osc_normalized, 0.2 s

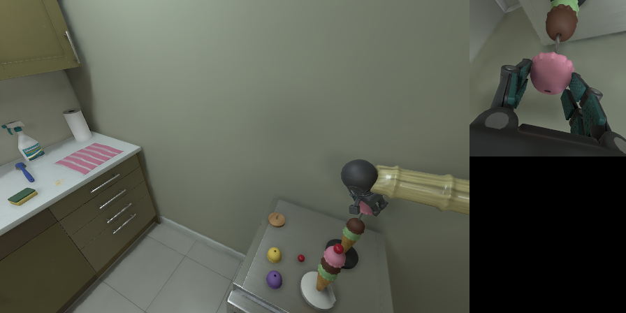R 649 -454 321, 32 -56 -76, 87 49 0, 59. Base. Camera 139 1 849, 83 2 -56, 3 -100 0

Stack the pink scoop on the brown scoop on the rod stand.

[0.000, -0.002, -0.086, 0.000, 0.000, 0.000, 0.01, 0.000, 0.000, 0.000]
